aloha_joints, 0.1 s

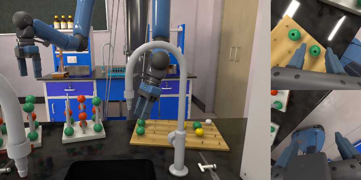R joints 5 11 103 0 -113 1, 487 -250 1002, 0 0 -100, -10 -99 0, 94. L joints 17 -13 99 19 -76 118, 401 241 858, 28 -25 -93, -66 -75 0, 48. Torso joints 820. Base. Camera 1067 521 1135, -88 -40 -24, -41 91 -1
[0.301, -0.221, 1.730, 0.335, -1.320, 2.062, 0.51, 0.086, 0.184, 1.794, 0.002, -1.979, 0.017, 1.00, 0.820, 0.000, 0.000, 0.000]

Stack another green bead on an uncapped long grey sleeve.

[0.305, -0.211, 1.659, 0.342, -1.262, 2.038, 0.51, 0.086, 0.184, 1.794, 0.002, -1.979, 0.017, 1.00, 0.820, 0.000, 0.000, 0.000]
